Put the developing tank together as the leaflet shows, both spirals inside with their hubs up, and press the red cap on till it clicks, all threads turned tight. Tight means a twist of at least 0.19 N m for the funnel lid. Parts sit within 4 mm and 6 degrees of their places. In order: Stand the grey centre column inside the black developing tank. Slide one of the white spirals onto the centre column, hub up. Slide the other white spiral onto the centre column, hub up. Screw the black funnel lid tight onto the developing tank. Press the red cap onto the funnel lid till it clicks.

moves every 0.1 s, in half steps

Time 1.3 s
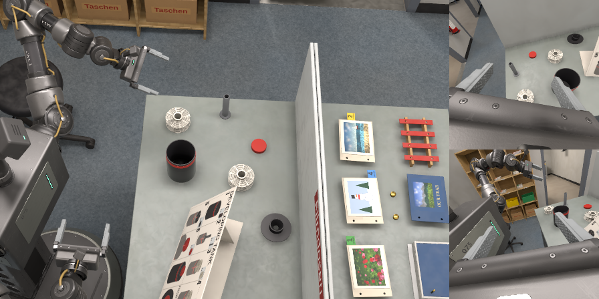C560 R422896412506517598600504493110e401936310 L467905547585553498474537411110e357867584

hold
R500496500 L500496500
R500488500e500488500 L500488500e500488500
R500474500e500474500 L500474500e500474500
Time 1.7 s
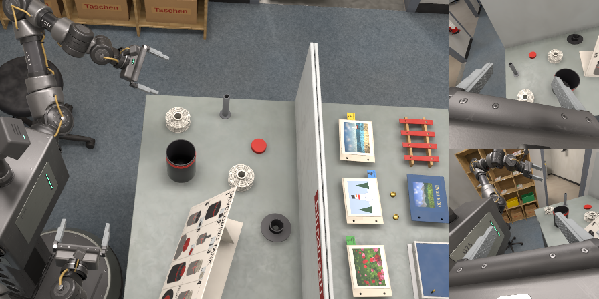C560 R422895412506517598600504493110e401935310 L467903547585553498474537411110e357866584

R498462500e500462500 L500462500e500462500
R498452500e502454500 L498452500e498456498
R500444500e504446501 L500444500e496452497
R500450500e502450500 L500448500e498454498
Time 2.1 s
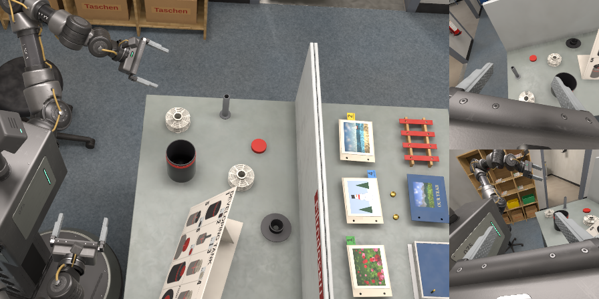C560 R422885412506517598600504493110e402926310 L467893547585553498474537411110e357858583

R500454500e500454500 L500454500e500456500
R500456500e500458500 L500458500e500456500
R500458500e500458500 L500460500e500458500
R500462500e498462500 L500460500e500460500
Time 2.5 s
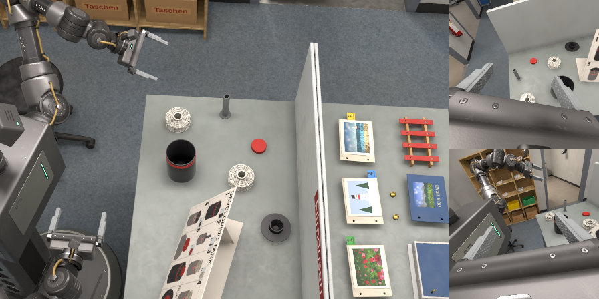C560 R422876412506517598600504493110e402917311 L467884547585553498474537411110e357849583

R500462500e498462500 L498462500e500460502
R500456500e500456500 L498456500e500456500
R500454500e500454500 L500454500e500454500
R500456500e500456500 L500454500e502454500
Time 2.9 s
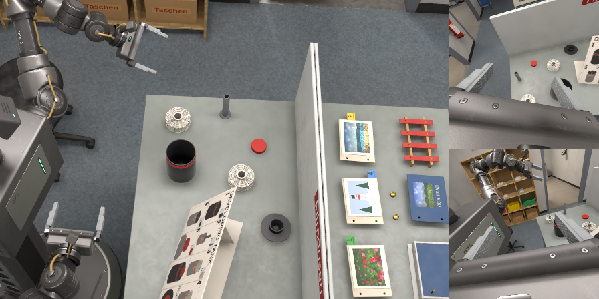C560 R422867412506517598600504493110e402909310 L467876547585553498474537411110e357840583

R500452500e500454500 L500454500e500454500
R500454500e500454500 L500454500e500454500
R500454500e500456500 L500454500e500454500
R498458500e498458500 L500458500e502456502
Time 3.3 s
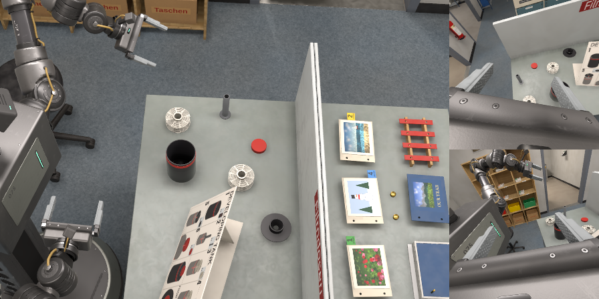C560 R422858412506517598600504493110e402900311 L467866547585553498474537411110e357831583

R498462500e496460499 L500462500e504458503
R500474500e496470499 L500472500e503466505
R500486500 Le502480502
hold
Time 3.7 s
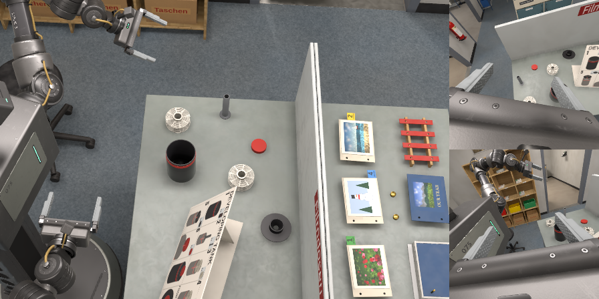C560 R422854412506517598600504493110e401893310 L467862547585553498474537411110e357824584

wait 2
R500498500
hold
L500498500500500500460
L503500505498498500460e506510509
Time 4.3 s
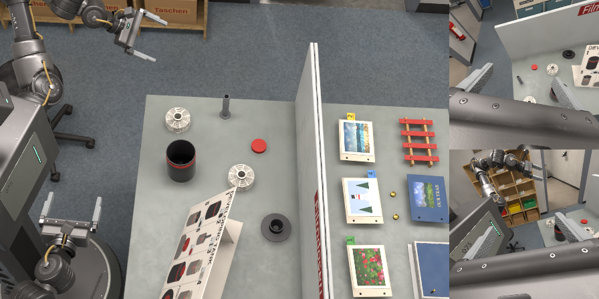C560 R422853412506517598600504493110e401893310 L467862547585553498474537411110e357824584

L506502511494496501460e515524521
L513508521488492500460e521538530
L519512530482490501470
L524520537475486502500
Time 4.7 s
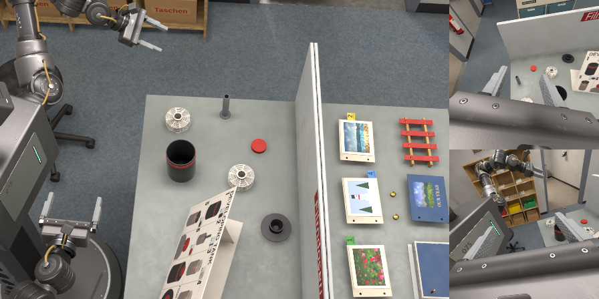C560 R422853412506517598600504493110e401893310 L470864551585553497479528406060e361830589

L529526544471484501500
L534536547469482503500
L538546549467480504500
L543558553464478508500
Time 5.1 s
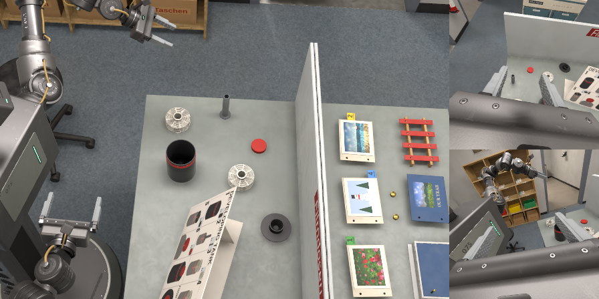C560 R422853412506517598600504493110e401893310 L477872561584554496491506401060e365840594

L546570551464476510500
L551582546463476512500
L552594538465476514500
L554604530467476516500
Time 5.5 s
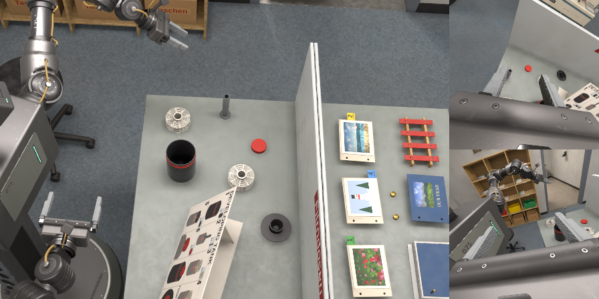C560 R422853412506517598600504493110e401893310 L487889570580560494508480402060e374849599

L555614522468478521500
L555620512472480521500
L553624501477480524500
L550624493481480525500
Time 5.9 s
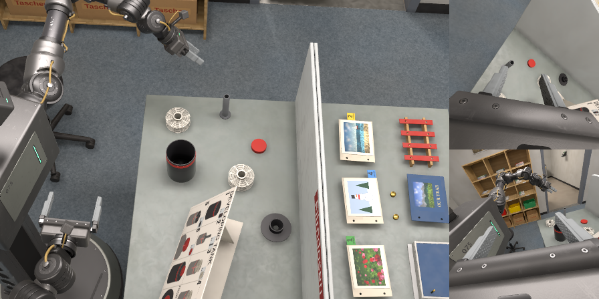C560 R422853412506517598600504493110e401893310 L498913572570571493526465410060e390857600

L547622486485482526500
L544614481491484525500
L540608479496484524500
L538598478502486523500
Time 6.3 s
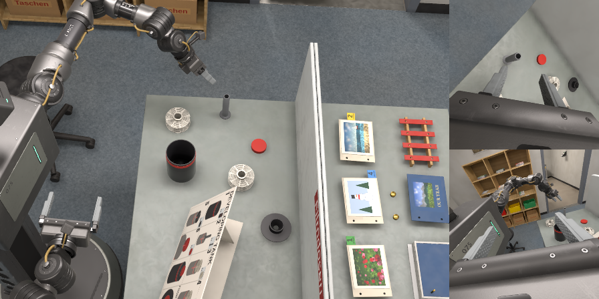C560 R422853412506517598600504493110e401893310 L507937568558581495542465416060e409871598

L534588482506486521500
L533572486511488520500
L530562491513488517500
L531546497516490513500
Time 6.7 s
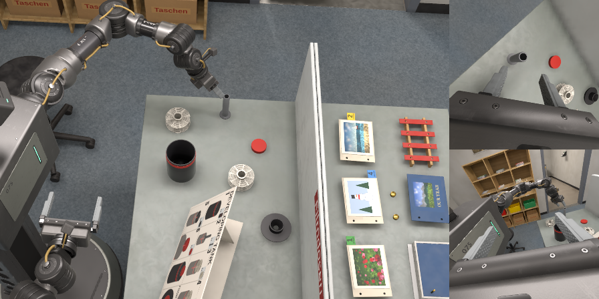C560 R422853412506517598600504493110e401893310 L514951566546588505553477418060e426886591

L528536503518490511500
L527522509519490509500
L525514511519492507500e547512464
L524506514520492504500e538504470
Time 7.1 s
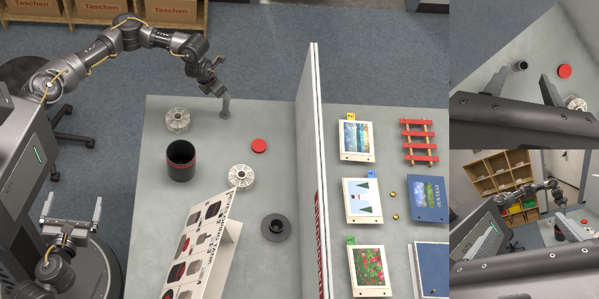C560 R422853412506517598600504493110e401893310 L519956568540590519559491420060e437892583

L523498516518494501500e533498473
L520494514514494501500e526498478
L514492513512496500500e522494482
L511494508508496499500e514492488
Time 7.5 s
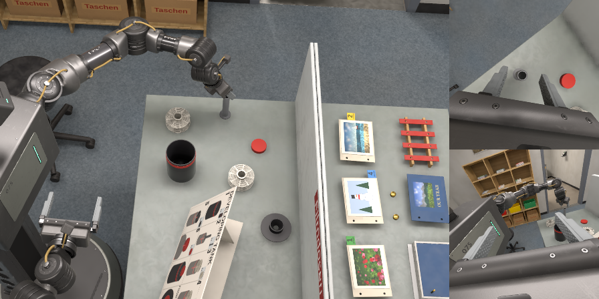C560 R422853412506517598600504493110e401893310 L523955570539588528562498421060e443892578

L507496507506498499500
hold
hold
L500520500500500500484
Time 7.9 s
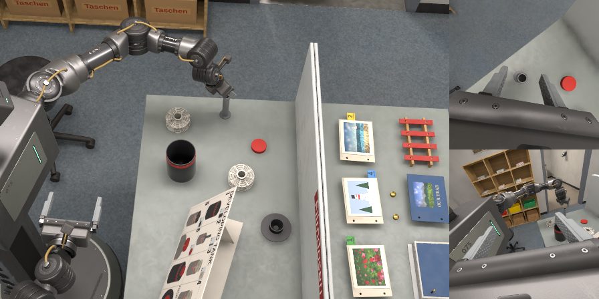C560 R422853412506517598600504493110e401893310 L524955571539587531562500422060e444891577

L502544500
L502566500
L502568500
L500558500
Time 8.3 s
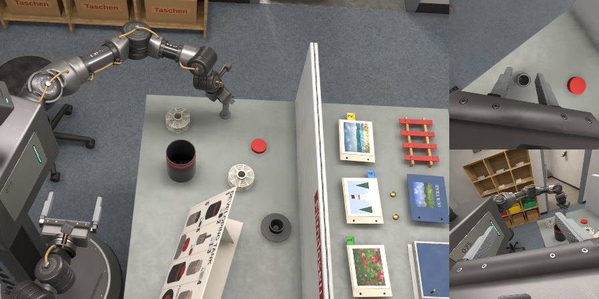C560 R422853412506517598600504493110e401893310 L524967571538587531562500422044e444895576

L498540500
L498520500
hold
hold
L500498500500500500460
